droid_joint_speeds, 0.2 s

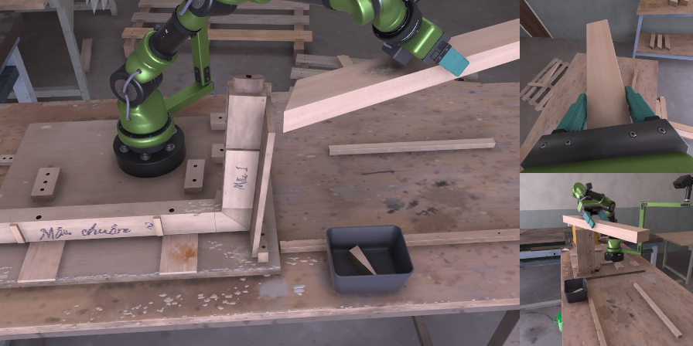R joints -19 37 -29 45 36 97 82, 564 217 396, 30 73 -62, 93 -37 0, 66. Camera 838 -536 834, -49 54 -68, 75 66 -1

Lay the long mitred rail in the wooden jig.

[0.30, -0.31, -0.03, 0.22, -0.20, 0.35, -0.28, 0.40]
